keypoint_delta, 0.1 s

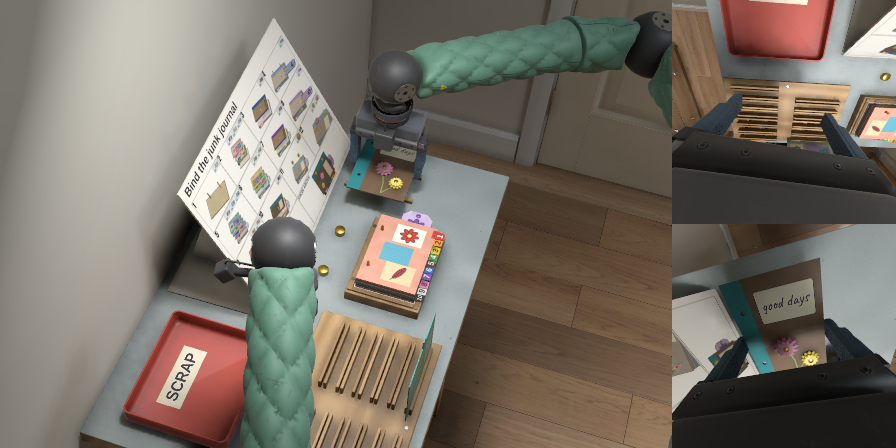R 133 1469 1333, 0 100 0, 95 0 -32, 104. L -34 1361 889, 0 100 0, 48 0 88, 110. Base. Camera 1524, 2 78 63, 100 -3 0

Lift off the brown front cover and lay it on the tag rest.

R499531508509500498490500504 L499499500501500501501500501 B500500500
